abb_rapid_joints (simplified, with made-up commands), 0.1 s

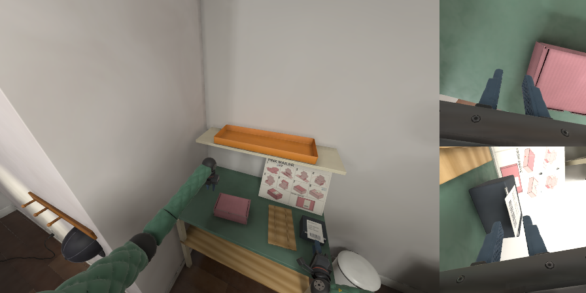R joints 27 64 -86 110 -49 -79 35, 600 -451 84, 93 -33 -14, 13 -5 99, 30. L joints 38 12 -31 76 27 -100 13, 890 119 147, 5 -1 -100, -24 -97 -1, 30. Torso joints 925. Base. Camera 153 2 909, 86 7 -50, 7 -100 0
T_ROB_R: MoveAbsJ [27.3,63.8,-85.9,109.6,-49.1,-78.7,35.4], v10, fine, tool0;
T_ROB_R: g_MoveTo 30.1;
T_ROB_L: MoveAbsJ [38.1,11.7,-31.4,75.6,27.1,-100.3,13.1], v10, fine, tool0;
T_ROB_L: g_MoveTo 30.0;
Set_torso [925.5];
Set_base [0.0,0.0,0.0];

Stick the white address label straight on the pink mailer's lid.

T_ROB_R: MoveAbsJ [28.0,63.2,-85.1,107.4,-48.4,-76.6,35.8], v150, fine, tool0;
